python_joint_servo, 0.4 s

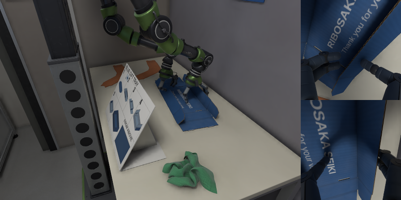R joints -15 23 40 8 -89 16, 515 -99 32, 23 -1 -97, 97 -5 23, 99, tips 0 -59 146, 12 58 147, -12 58 146. L joints -26 5 66 19 -89 45, 409 48 35, 23 9 -97, -90 -36 -25, 39, tips 0 28 129, 12 -28 131, -12 -28 131. Torso joints 843. Base. Camera -3 -937 625, 24 81 -53, 95 -30 -4
right.servo_j([-0.260, 0.399, 0.703, 0.139, -1.549, 0.275])
right.gripper.move(0.099)
right.move_thumb(0.000, -0.059, 0.146)
right.move_index(0.012, 0.058, 0.147)
right.move_middle(-0.012, 0.058, 0.146)
left.servo_j([-0.457, 0.084, 1.159, 0.328, -1.558, 0.778])
left.gripper.move(0.039)
left.move_thumb(0.000, 0.028, 0.129)
left.move_index(0.012, -0.028, 0.131)
left.move_middle(-0.012, -0.028, 0.131)
torso.move(0.843)
base.move(0.000, 0.000, 0.000)

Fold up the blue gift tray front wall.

right.servo_j([-0.266, 0.386, 0.699, 0.135, -1.517, 0.279])
right.gripper.move(0.109)
right.move_thumb(0.000, -0.069, 0.144)
right.move_index(0.012, 0.059, 0.147)
right.move_middle(-0.012, 0.059, 0.147)
left.servo_j([-0.464, 0.070, 1.184, 0.324, -1.556, 0.792])
left.gripper.move(0.040)
left.move_thumb(0.000, 0.028, 0.130)
left.move_index(0.012, -0.027, 0.130)
left.move_middle(-0.012, -0.028, 0.130)
torso.move(0.842)
